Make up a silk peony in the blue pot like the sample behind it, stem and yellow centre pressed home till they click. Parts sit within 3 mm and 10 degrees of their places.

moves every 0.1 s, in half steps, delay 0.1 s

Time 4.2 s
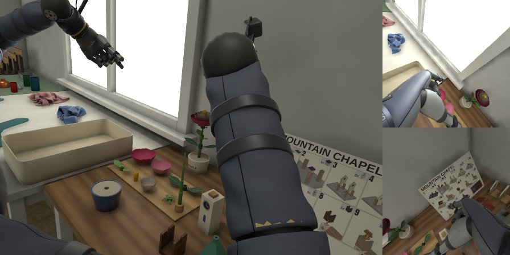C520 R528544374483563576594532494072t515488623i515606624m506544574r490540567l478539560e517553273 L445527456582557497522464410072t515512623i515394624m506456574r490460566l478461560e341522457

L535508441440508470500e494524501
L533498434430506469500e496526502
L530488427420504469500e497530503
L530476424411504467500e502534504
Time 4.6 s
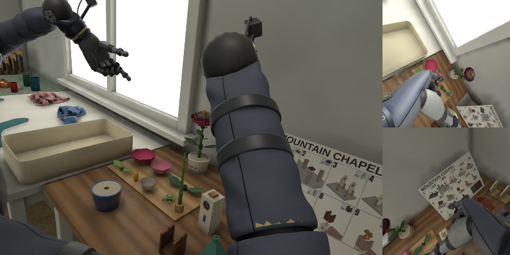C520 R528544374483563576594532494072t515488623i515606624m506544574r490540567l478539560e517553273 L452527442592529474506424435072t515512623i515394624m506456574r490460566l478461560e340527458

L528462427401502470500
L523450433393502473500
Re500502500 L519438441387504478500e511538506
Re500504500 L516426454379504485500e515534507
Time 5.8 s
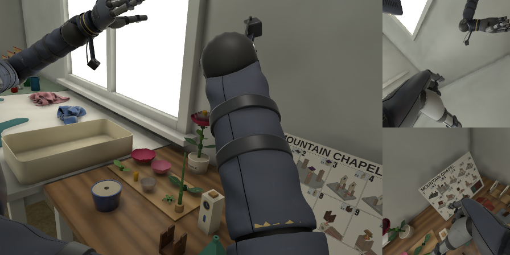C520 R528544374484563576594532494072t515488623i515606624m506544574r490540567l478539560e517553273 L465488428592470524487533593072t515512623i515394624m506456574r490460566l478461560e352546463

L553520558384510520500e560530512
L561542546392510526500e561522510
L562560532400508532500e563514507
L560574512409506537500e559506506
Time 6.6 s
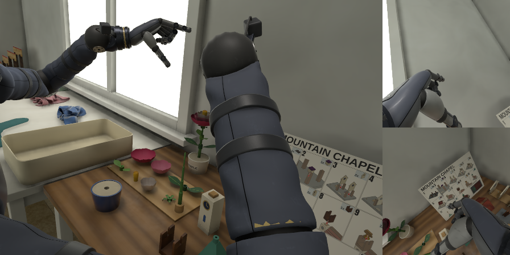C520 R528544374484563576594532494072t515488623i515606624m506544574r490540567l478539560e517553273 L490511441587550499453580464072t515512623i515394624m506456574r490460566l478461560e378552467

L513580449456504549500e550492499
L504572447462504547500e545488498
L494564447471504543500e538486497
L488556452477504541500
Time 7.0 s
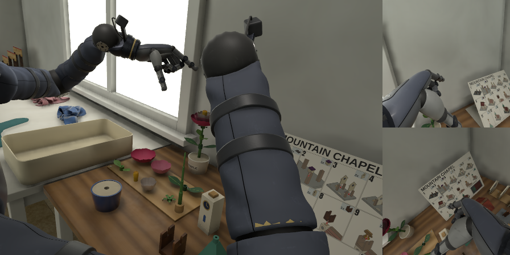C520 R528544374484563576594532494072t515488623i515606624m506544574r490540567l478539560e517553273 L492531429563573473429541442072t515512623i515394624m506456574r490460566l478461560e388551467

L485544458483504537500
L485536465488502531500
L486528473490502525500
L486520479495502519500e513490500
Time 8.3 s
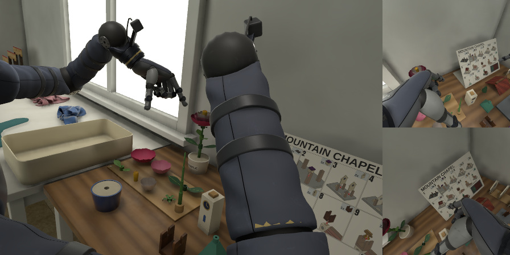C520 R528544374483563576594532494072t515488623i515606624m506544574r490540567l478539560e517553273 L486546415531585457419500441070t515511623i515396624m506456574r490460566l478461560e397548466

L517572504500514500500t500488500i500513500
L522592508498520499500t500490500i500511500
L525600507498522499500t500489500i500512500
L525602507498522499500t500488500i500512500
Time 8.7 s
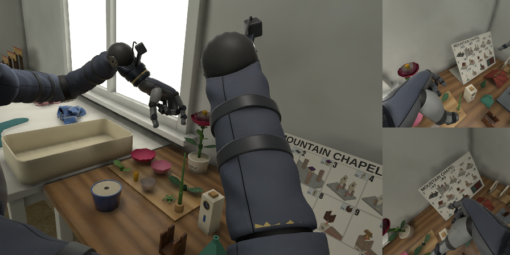C520 R528544374483563576594532494072t515488623i515606624m506544574r490540567l478539560e517553273 L490561416526584453413500451045t515495625i515414625m506456574r490460566l478461560e393556465

L526602506498522499500t500490500i500512500
L526602506498520499500t500491500i500510500
L525600504500520500500t500491500i500505500e500532487
L522590505500518500500t500496499i500507499
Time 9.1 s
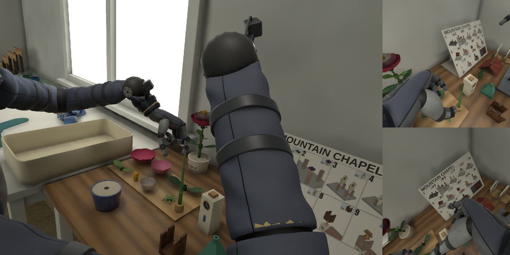C520 R528544374483563576594532494072t515488623i515606624m506544574r490540567l478539560e517553273 L495581417519584449406500465026t515483625i515427626m506456574r490460566l478461560e391566462

L517566504498514499500t500500499i500501500
L510544503498508499500t500494499i500506499
L504520501t502479495i503519494m500500497r500500497l501499498
L500504500501500498500t500498500i500498500m499500500r499500500l501500500
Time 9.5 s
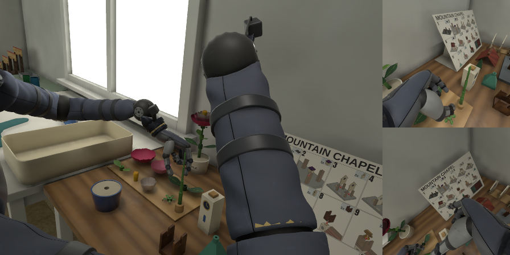C520 R528544374483563576594532494072t515488623i515606624m506544574r490540567l478539560e517553273 L499598418512583446403499477018t515477624i515433625m506456574r490460566l478461560e392571459

Lm500500501r500500501
Ll500500501
L501502496
L504512483
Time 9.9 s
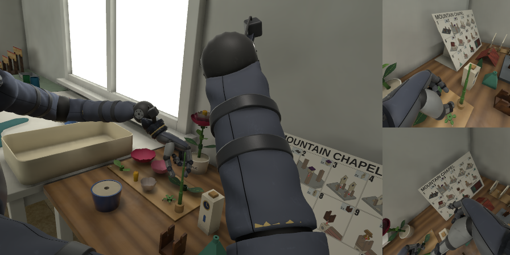C520 R528544374483563576594532494072t515488623i515606624m506544574r490540567l478539560e517553273 L499600418513583446403500477012t515472624i516433625m506456574r490460566l479461560e392572459

L505520471
L509524463
L510520462
L507514469502500501500
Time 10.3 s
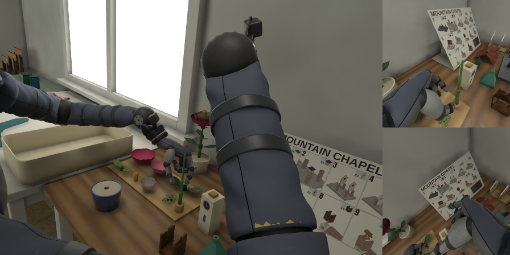C520 R528544374483563576594532494072t515488623i515606624m506544574r490540567l478539560e517553273 L500603414513584447403500477015t515474624i516432625m507456574r490460566l479461560e394575457

L503508477
L502502488500500500500
hold
hold
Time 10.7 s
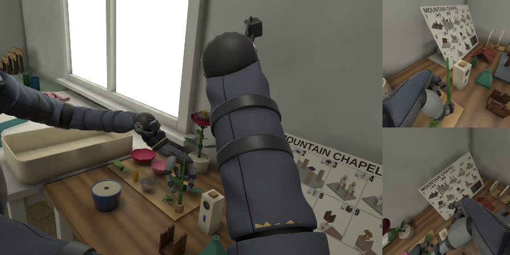C520 R528544374483563576594532494072t515488623i515606624m506544574r490540567l478539560e517553273 L502606408512584447403500477016t515474624i516432625m507456574r490460566l479461560e397577456

hold
Lt500496500i500503500
hold
Li500504500
Lt500497500i500504500
Li500504500
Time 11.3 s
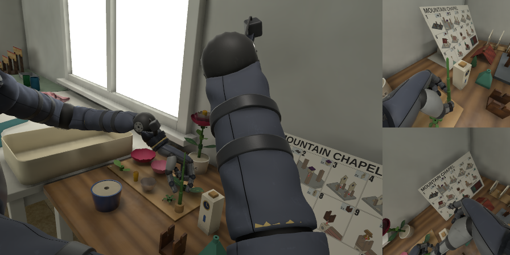C520 R528544374483563576594532494072t515488623i515606624m506544574r490540567l478539560e517553273 L502606408512584447403500477011t515471624i516434625m507456574r490460566l479461560e397577456

Lt500498500i500504500
Lt500497500i500504500
Li500504500
Lt499497500i500504500
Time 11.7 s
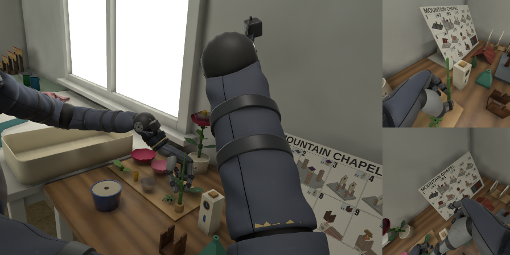C520 R528544374483563576594532494072t515488623i515606624m506544574r490540567l478539560e517553273 L502606408512584447403500477005t515468624i516440625m507456574r490460566l479461560e397577456

Lt499497500i500504500
Li501505500
Lt500497500i500505500
Li501503499r500500499
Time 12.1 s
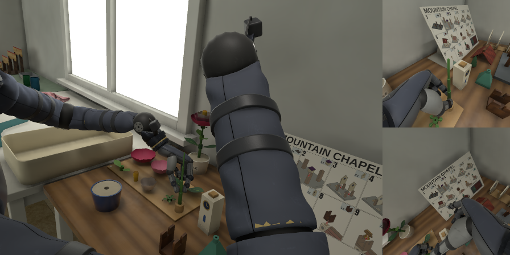C520 R528544374483563576594532494072t515488623i515606624m506544574r490540567l478539560e517553273 L502606408512584447403500477000t515465624i516444626m507456574r490460566l479461560e397577456

Lt501493498i501506497m500500497r500500497l500500497
L500490500
L500472500t501492498i501508498m500500497r500500497
L500456500m500500497r500500497l501499498
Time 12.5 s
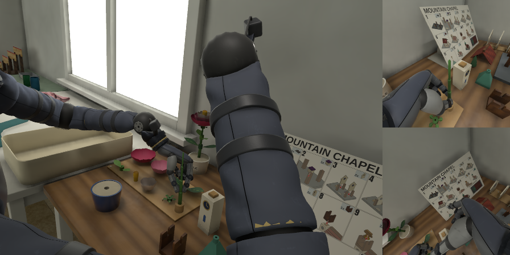C520 R528544374483563576594532494072t515488623i515606624m506544574r490540567l478539560e517553273 L502605408512584447403500477000t515464624i516445625m507456572r490460564l479461557e397576456

L498450499m500500497r500500497l501499498
L482450501500506500500m500500497r500500497l500499498
L458452505500514500500
L433458507500522500500m500500497r499499498l500500498
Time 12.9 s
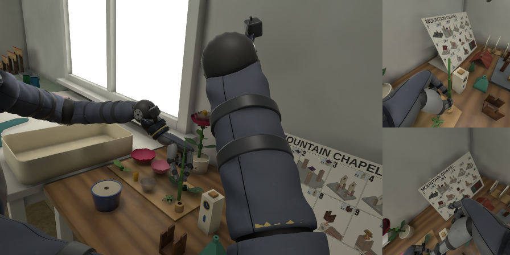C520 R528544374483563576594532494072t515488623i515606624m506544574r490540567l478539560e517553273 L501596408512584447402500478000t515464624i516445626m507456569r491460561l479460555e397572458

L414468511499526502500
L407478510499528502500
L404488508500532500500m500500498r500499499l500499499
L404496508500532500500
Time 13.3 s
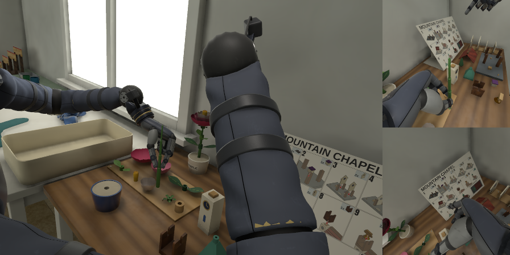C520 R528544374483563576594532494072t515488623i515606624m506544574r490540567l478539560e517553273 L482587410502584446400500497000t515464624i516445626m507456566r490459558l478460553e384566463

L403500509499532502500
L407502510499530502500
L414504508499530502500
L434510506499522502500
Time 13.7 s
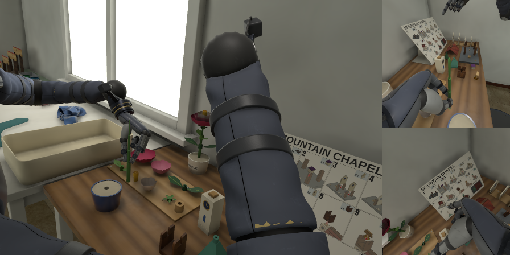C520 R528544374483563576594532494072t515488623i515606624m506544574r490540567l478539560e517553273 L463587411491584447402500517000t515464624i516445626m507456564r490458558l478459553e366560464

L456518503
L476518501
L490508502
hold
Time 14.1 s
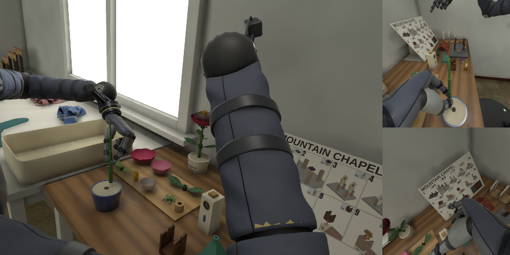C520 R528544374483563576594532494072t515488623i515606624m506544574r490540567l478539560e517553273 L450590412484584448404500529000t515464624i516445626m507456564r490458558l478459553e357555463

hold
L497502495497500500500
L493506489
L492506488498500499500
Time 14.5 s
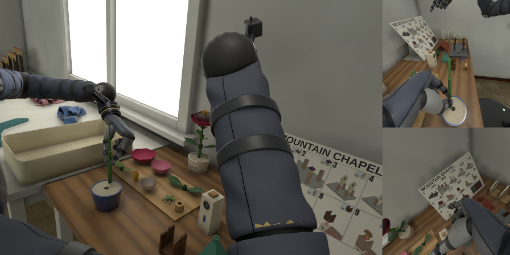C520 R528544374483563576594532494072t515488623i515606624m506544574r490540567l478539560e517553273 L449590412484584448404500529000t515464624i516445626m507456564r490458558l478459553e357555463

L493504489
L497506495
L500510497
L500510500
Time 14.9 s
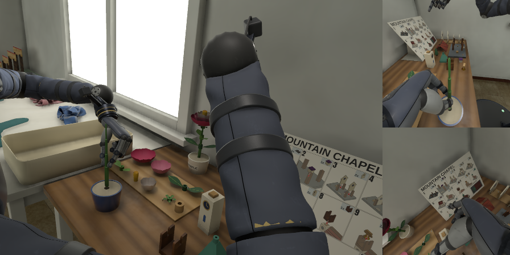C520 R528544374483563576594532494072t515488623i515606624m506544574r490540567l478539560e517553273 L448591410484583447404500529000t515464624i516445626m507456564r490458558l478459553e356555462

L500510500
L500512500e502496501
L500516500
L502518501
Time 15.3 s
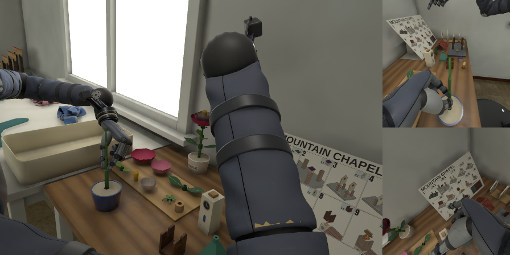C520 R528544374483563576594532494072t515488623i515606624m506544574r490540567l478539560e517553273 L448594410484583447404500529000t515464624i516445626m507456564r490458558l478459553e356555462

L500522500
L498520499
L498516499
L500508500
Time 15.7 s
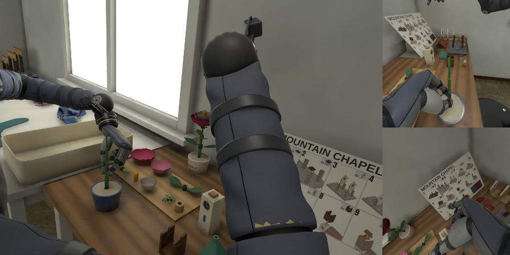C520 R528544374483563576594532494072t515488623i515606624m506544574r490540567l478539560e517553273 L448598410484583447404500529000t515464624i516445626m507456564r490458558l478459553e356556462

hold
hold
L500506500t501492497r500499499
L500510500t501492498i501507498
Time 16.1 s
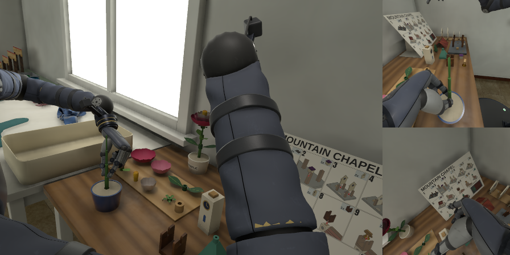C520 R528544374483563576594532494072t515488623i515606624m506544574r490540567l478539560e517553273 L448599410484583447404500529000t515464624i516445626m507456564r490458558l478459553e356556462

L500514500i501508497
L500516500t501490497i502509496m500499500l500500499
L498520499t500488496i502510496m500499499
L497522500t499487496i502511496r500499499
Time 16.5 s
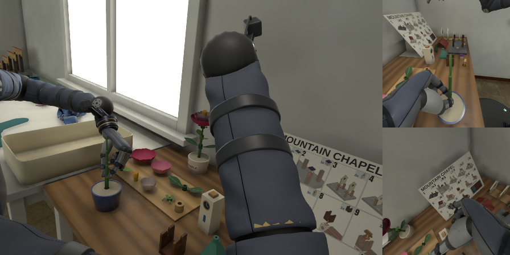C520 R528544373484563576594532494072t515488623i515606624m506544574r490540567l478539560e517553273 L448600410485583446404501529000t517464624i516446625m507456564r490458557l478458552e356557462

L497520500t499485495i502514495
Lt498490497i501510497
Lt497493498i500507498m500501502r500501502l501500501
Lm500501503r500501503l501501502
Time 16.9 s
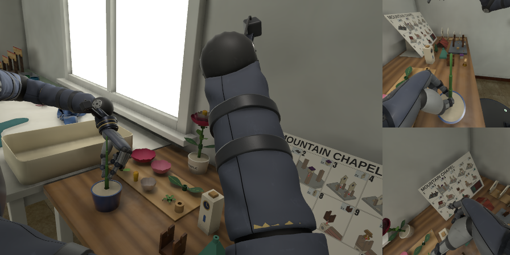C520 R528544373484563576594532494072t515488623i515606624m506544574r490540567l478539560e517553273 L448601410485583446404501529000t518464624i517447626m507455563r490457556l478459551e356557462

L497518497m500501504r500501503l501501503
L497512497
L497504497
L497500497
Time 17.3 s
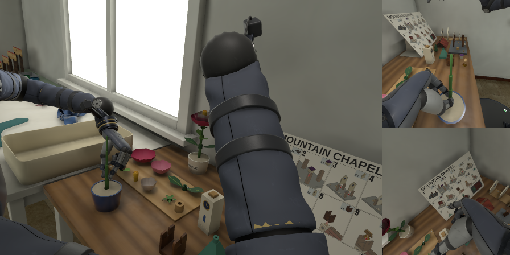C520 R528544373484563576594532494072t515488623i515606624m506544574r490540567l478539560e517553273 L448601410485583446404501529000t518465624i516446626m507456567r490458560l479460554e356557462

L498494499
Lt500492498i502508497m500500501r500501501
L498496499t501490497i502509496m499500500
Lt501489497i502511496m500500499r500500499l500500499
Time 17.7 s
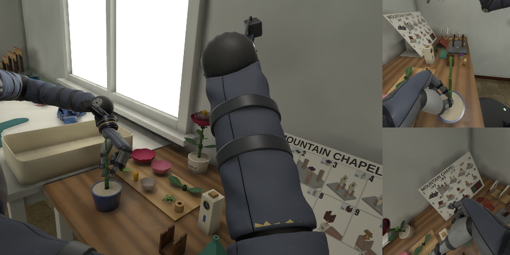C520 R528544374483563576594532494072t515488623i515606624m506544574r490540567l478539560e517553273 L448600410484583447404500529000t516465624i516446626m507456568r490458560l479460555e356557462

Lt502488496i502513495
Lt502487496i502514495m500500498r500499498
R499502502t500504501i500496501 Lt502490497i502511496
R497512507500494497500t500512502i500489502 L500498500t500497499i500504499m500500501r500500501
R495524519498488496500t500512501i500487501 L500500500t500501500i500499500
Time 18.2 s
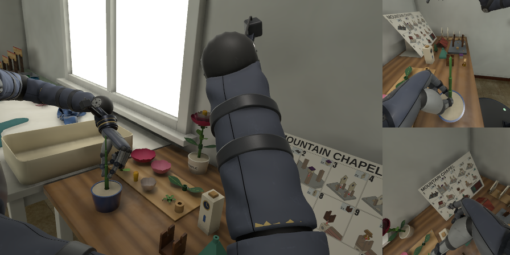C520 R528544374483563576594532494071t515488623i515605624m506544574r490540567l478539560e517553274 L448600410484583447404500529000t516463624i516446626m506456566r490458559l478460554e356557462

R491538534496482492500t500512500i500487500 Lt500502500i500498500m500500501
R488550544496476489500t500510500i500489500 L502500504t500503500i500497500
R487556551496472486500t500511500i500488500 L505496519t500504500i499496500
R486560553496470486500t500512500i500488500 L511488537t500510500i499488499m500500502r500500502l500501502
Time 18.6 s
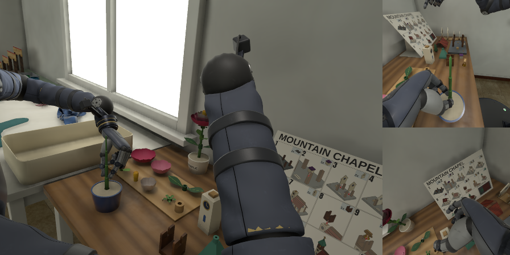C520 R526550379478565573596528504048t515503625i515588625m506544574r490540567l478539560e517557276 L448600410484583447404500529001t516465624i516443626m506456567r490458560l478460554e356557462

R486562553494470488500t500510500i500488500 L517478552t499508500i499490499l501502503
R486560553494470488500t500509500i500493500 L518468561m500500502l501502503
R486560553496470486500t500509500i500495500 L520448565m500500502r500500502l500501502
R486560553496472486500t500503499i500494499r500500499l500500499 L520428565m500500502l500500502
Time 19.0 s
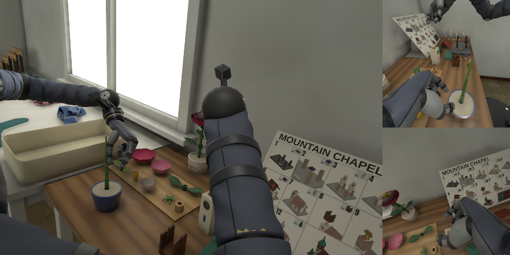C520 R523566392468572562594518528025t515518625i515572626m506544574r490540567l478539560e516562282 L451595421484583447404501529015t515475624i515432625m506456569r490458562l479462556e357556463

R486558553497472488500t501517496i502479495m500500497r500500498l501501498 L520418562m500500502r499500502
R486560553497470488500t500503499i500497499m500499500r500501500l501500499 L520418562m500500502r499500502
R486560553494470488500t501516496i502488496m500500499r500501499l500500499 L521420560m500500502l500499501
R486560553494472488500t499494502i498510503m500500501r500500501l500500501 L519426556m500500502r500501501
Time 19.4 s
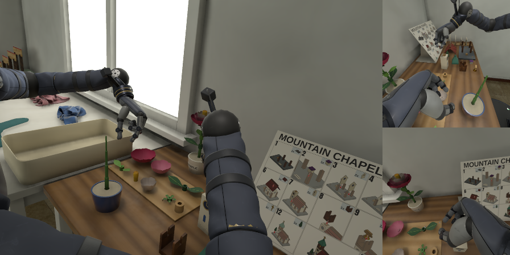C520 R519579404462577552587510549005t516530623i516558623m507544573r490540565l479539559e515567290 L456578435484583447404501529016t515475624i515431625m506456572r490459564l479462558e363555465

R486560553496472486500 L513442544m500500502
R483560553496470486500i498510502 L509460530r500501501
R483558553496470486500 L504480514
R486558553496472486500
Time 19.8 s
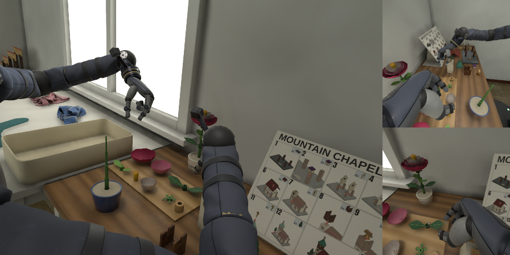C520 R516592414460582541576505565013t515526624i515567626m507544574r490540566l479539560e513569300 L459566445484583446404501529016t515475624i515431625m507457574r490459565l478461559e371553466

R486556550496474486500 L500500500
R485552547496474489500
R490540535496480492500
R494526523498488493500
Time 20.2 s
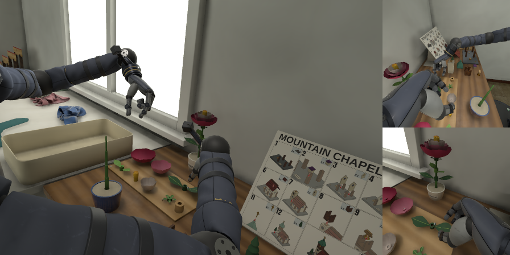C520 R512606426460588527558501582016t515525625i515568625m507544574r490540566l479539560e509570313 L459564446484583447404500529016t515475624i515431625m507457574r490460566l478461559e372553466

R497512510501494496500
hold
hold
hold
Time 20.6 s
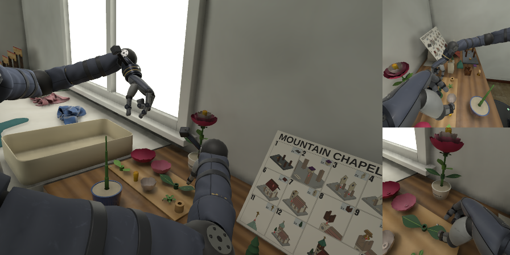C520 R511610429462589524553500585016t515525625i515568625m507544574r490540566l479539560e508571317 L459564446484583447404500529016t515475624i515431625m507457574r490460566l478461559e372553466

R481500505
R464502510499500502500
R456514513
R456526516
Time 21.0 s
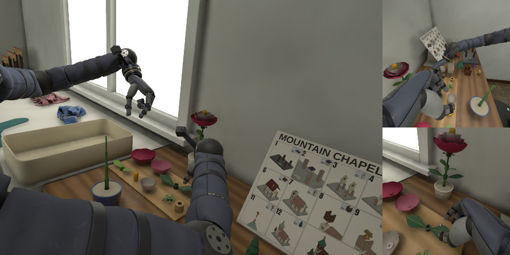C520 R507610430461589524553500585016t515525625i515568625m507544574r490540566l479539560e507571317 L459564446484583447404500529016t515475624i515431625m507457574r490460566l478461559e372553466

R463536517
R475538516
R484534510e483522509
R491526505 Le494494501
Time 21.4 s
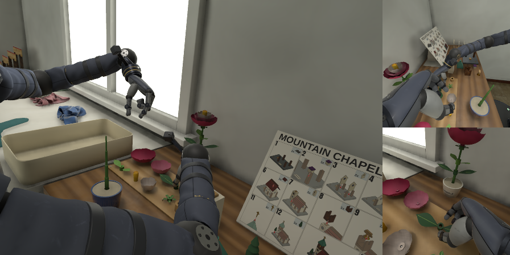C520 R500616433461589524553501585016t515525625i515568625m507544574r490540566l479539560e504575321 L459564446484583447404500529016t515475624i515431625m507457574r490460566l478461559e372553466

hold
hold
R500500500
hold
Rt500506500i500497500
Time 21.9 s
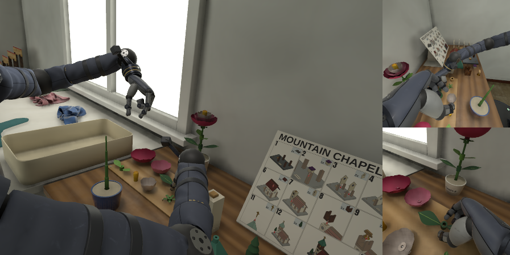C520 R498621435461589524553500585016t515525625i515568625m507544574r490540566l479539560e502577321 L459564446484583447404500529016t515475624i515431625m507457574r490460566l478461559e371552466

Rt500507500i500496500
Rt500506500i500496500
Rt500505500i500496500
Rt500505500i500496500
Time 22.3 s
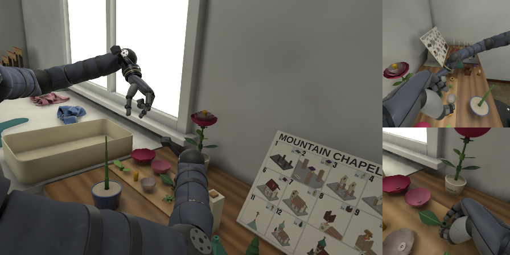C520 R498621435461589524553500585007t515531625i515564625m507544574r490540566l479539560e502577321 L459564446484583447404500529016t515475624i515431625m507457574r490460566l478461559e371552466

Rt500505500i500496500
Rt500502499i500499499
Rt501506498i501494498m500500499r500500499l500500499
Rt501510496i502490497m500500497r500500497l500500497
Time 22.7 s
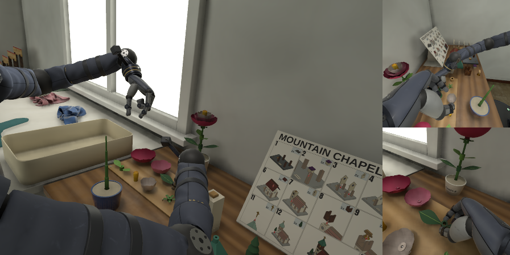C520 R498621435461589524553500585004t515534625i515563625m507544574r490540566l479539560e502577321 L459564446484583447404500529016t515475624i515431625m507457574r490460566l478461559e371552466

Rl501500497
R501496498t501509497m500500497r500500497
R501482498m500500497r500500497l501501497
R498466499t500505499i500494499m500500497r500500497
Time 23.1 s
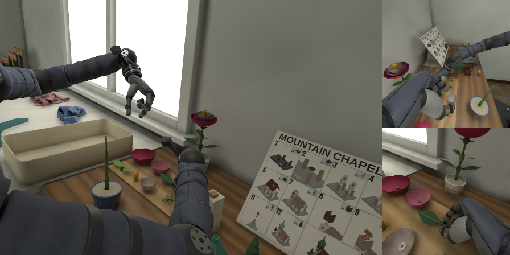C520 R498621435461589524553500585002t515535624i516562625m507544571r490540563l479539557e502577321 L459564446484583447404500529016t515475624i515431625m507457574r490460566l478461559e371552466

R497454497t500503499i500497499m500500497r500500497l500500498
R493444497i500496499r499501498l500501499
R479432488500498500500
R465424480500496500500t501504499r500501500
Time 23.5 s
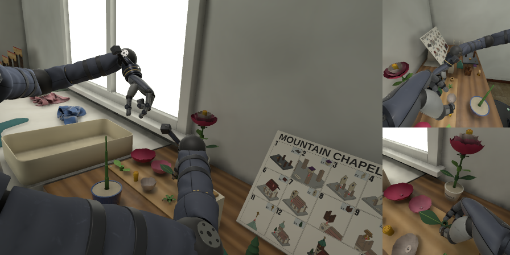C520 R497609434461589524553500585004t515534624i515562625m507544567r490540559l479540554e505573321 L459564446484583447404500529016t515475624i515431625m507457574r490460566l478461559e371552466

R458418476500494500500m500500501
R456416475500494500500t501505499i501495499m499500500r500501500
R453416475499494502500t501506498i501494498m500500499e512472497
R453418475499494502500t501507498i501493498m500500498r499501498l500500499e512470502
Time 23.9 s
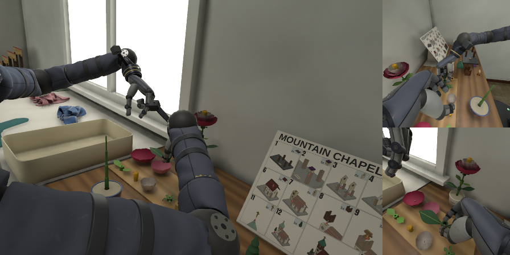C520 R488591428461589523550499587003t515534624i516562625m506544567r490541559l479541554e509567318 L459564446484583447404500529016t515475624i515431625m507457574r490460566l478461559e371552466

R456418475500494500500t501508498i501492498m500501497l500500498e512466504
R456416475500494500500t501509498i501491498r500501498e509464508
R452416474499494502500i501491497m500501498r500501498l500501498
R448422472499494502500
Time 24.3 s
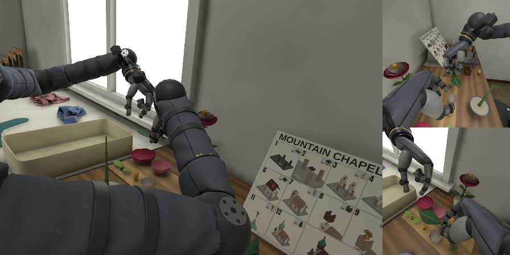C520 R478572423460589521546500589003t515535624i515561625m506545564r490542557l478541552e512560319 L459564446484583447404500529016t515475624i515431625m507457574r490460566l478461559e371552466

R438440466500494500500t501509497
R427460460500494500500
R424482457499494502500i501493498
R427500460497494500500i501491497
